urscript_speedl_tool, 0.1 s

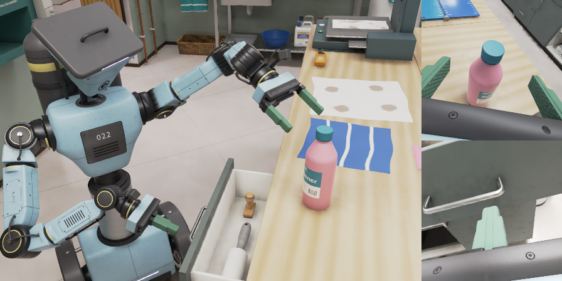R -145 795 800, 89 34 -31, -33 0 -94, 0. L 198 462 820, 58 45 -68, -76 -1 -65, 110. Camera 858, -3 53 85, 100 5 0

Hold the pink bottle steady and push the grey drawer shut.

speedl(in_tool([0.000, 0.000, 0.000, 0.00, 0.00, 0.00]), a=5) # right
rq_move(255) # right
speedl(in_tool([0.004, 0.002, -0.001, 0.00, 0.00, 0.00]), a=5) # left
rq_move(0) # left
